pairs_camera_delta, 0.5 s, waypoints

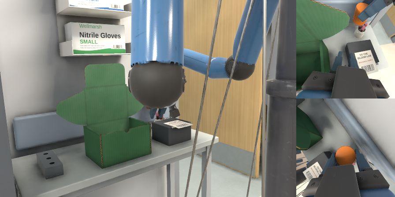R 23 1 1090, -44 90 6, -17 -15 97, 58. L 31 57 912, -16 59 79, 97 -7 25, 23. Base. Camera 333, -3 -99 -16

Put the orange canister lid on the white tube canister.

R: position x=+33 y=+8 z=+20 rotation rx=+0.9 ry=+4.2 rz=+0.7 grip=-10 | L: position x=-1 y=+1 z=+0 | base forward=+0 left=+0 turn_left=+0.0
